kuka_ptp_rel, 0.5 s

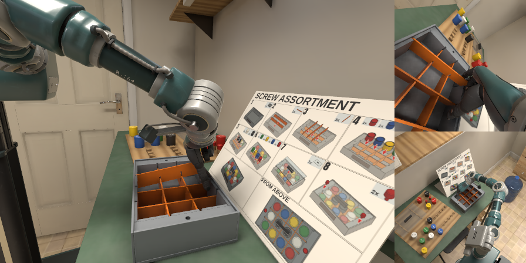R joints -65 107 29 66 163 -62 -126, 486 -480 937, 27 1 -96, 17 98 5, 65, tips 15 -8 124, 15 101 125, 6 43 74, -10 40 66, -21 39 59. Torso joints 739. Base. Camera 284 -881 1162, 42 88 -25, 91 -42 3

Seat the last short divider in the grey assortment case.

PTP_REL {A1 1.39, A2 -0.61, A3 -0.40, A4 1.93, A5 -1.29, A6 1.04, A7 1.19}
GRIP(65.4)
SET_middle({middle_x 1.2, middle_y 0.7, middle_z -0.2})
SET_base({forward 0.1, left -0.1, turn_left 0.00})
